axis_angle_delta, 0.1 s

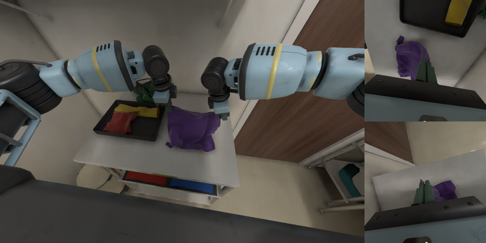R 542 -114 145, 10 -37 -92, -99 -1 -11, 2. L 547 120 154, 11 -10 -99, 99 0 11, 2. Base. Head 8 50. Camera 177 11 518, 64 9 -76, 15 -99 0

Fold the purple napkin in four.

right position: 1.9 0.0 -1.6; rotation: -0.22 0.96 0.17 0.4; gripper: 0.0
left position: 1.9 0.1 -1.6; gripper: 0.3
base: 0.0 0.0 0.0
